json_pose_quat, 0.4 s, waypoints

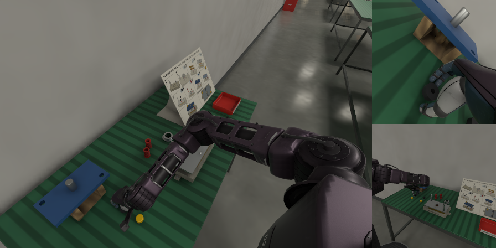R 513 -42 812, 0 0 -100, 100 -5 0, 42, tips 13 12 105, 20 67 106, 5 67 105, -8 34 54, -18 33 49. Base. Camera 231 115 1493, 28 -67 -69, -90 -43 5
{"arm": {"position": [0.513, -0.042, 0.812], "rotation": [0.001, -0.726, -0.688, 0.000], "gripper": 0.042, "thumb": [0.013, 0.012, 0.105], "index": [0.020, 0.067, 0.106], "middle": [0.005, 0.067, 0.105], "ring": [-0.008, 0.034, 0.054], "little": [-0.018, 0.033, 0.049]}, "base": [0.000, 0.000, 0.000]}

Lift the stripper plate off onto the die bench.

{"arm": {"position": [0.512, -0.043, 0.831], "gripper": 0.052, "thumb": [0.013, 0.007, 0.105], "index": [0.020, 0.072, 0.106], "middle": [0.005, 0.072, 0.105], "ring": [-0.008, 0.034, 0.055], "little": [-0.018, 0.033, 0.050]}}
